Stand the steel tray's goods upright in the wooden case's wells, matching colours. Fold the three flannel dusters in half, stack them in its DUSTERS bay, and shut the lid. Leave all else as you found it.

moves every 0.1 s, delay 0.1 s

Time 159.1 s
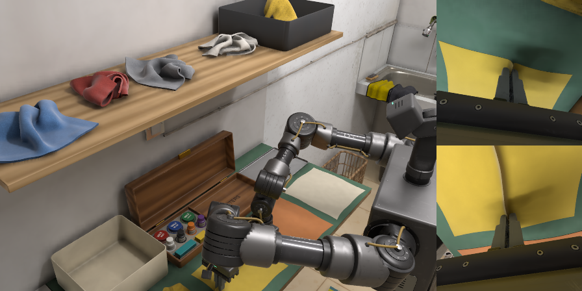C531 R535763508500600500425500566002e567668554 L500763470499600500425500566003e502662418

hold
R499503501
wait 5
R499499501 L500500499
R499494501 L500496499
R499489501 L500489500
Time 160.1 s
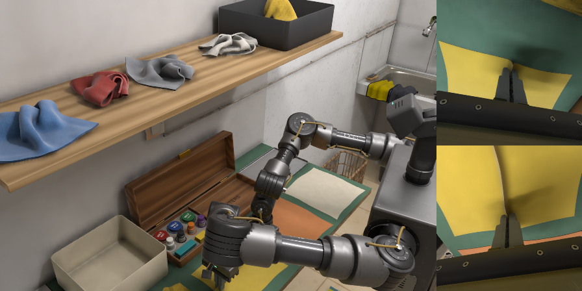C531 R534763508499600500425500566002e567667554 L500763470500600500425500566003e503661418

R500484501 L500483500
R500480501 L501480500
R500478501500500499500 L501479499
R500478501 L499478500
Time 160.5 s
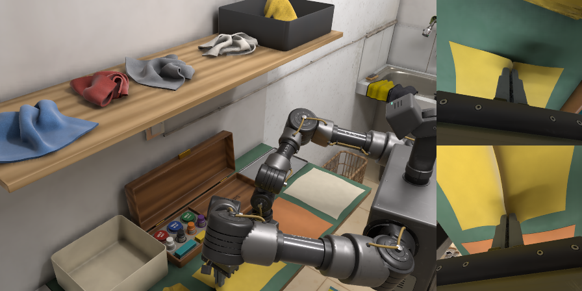C531 R534756509499600500425500566002e568662554 L500756470500600500425500566003e504656416

R499478500 L499478500
R499478501 L499478501
R499478503 L499478502500501499500
R499478504 L499478503
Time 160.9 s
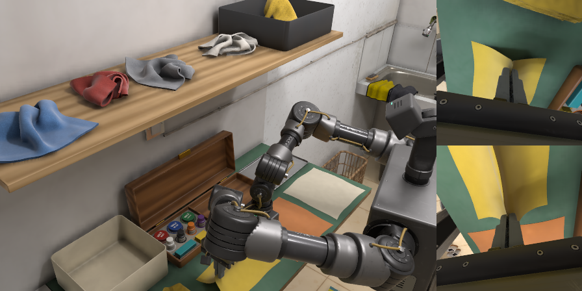C531 R534747509500600500425500566002e569657555 L499748470500600500425500566003e505652415

R498478505 L498478504500500500500
R497479507502500501500e506481499 L497479506501500502500
R496479508503500502500e508476496 L496479507502500503500
R496480509503500503500e510474496 L496480508503500503500
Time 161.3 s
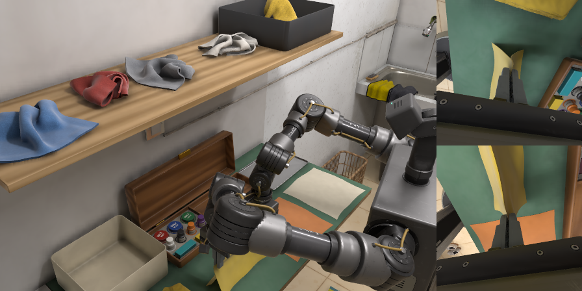C531 R532737512499600501425498566002e572647554 L498737472499600501425499566003e508645414

R496480510503500503500e510477498 L495480510503500503500
R495481511503500503500 L495482511503500504500
R495483513503500503500 L495483512503500504500
R495486512503500503500 L495485512503500503500e505489503
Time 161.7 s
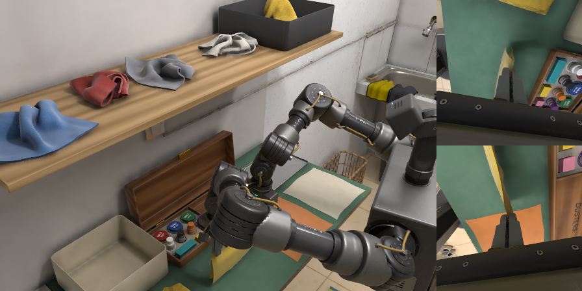C531 R530728516494600505425492566002e576639554 L496729476494600506425492566003e510641414

R496488510503500503500 L495487510502500503500
R497491508502500502500 L497491507502500502500
R498493506502500502500 L498494505502500502500
L498496503
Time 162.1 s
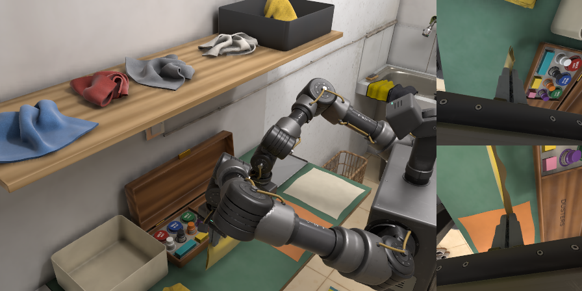C531 R528724520491599509425487565002e578636555 L495724480491599509426487566003e511638415

hold
R500500500
hold
hold
